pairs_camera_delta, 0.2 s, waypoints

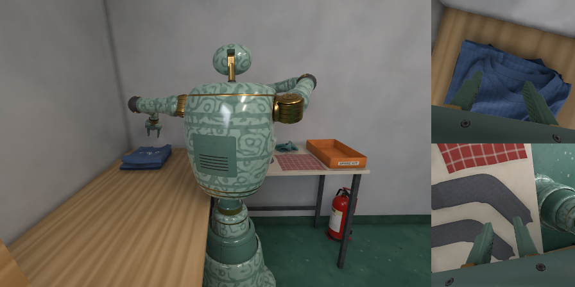R 291 -116 1286, 11 97 19, -3 20 -98, 30. L -470 -63 1543, -21 77 60, 98 17 11, 60. Base. Camera 1357, -4 -95 -31

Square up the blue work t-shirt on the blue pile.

R: position x=+0 y=+0 z=+0 | L: position x=-19 y=+5 z=-1 rotation rx=-0.9 ry=-0.1 rz=+0.4 grip=-14 | base forward=+0 left=+0 turn_left=+0.0
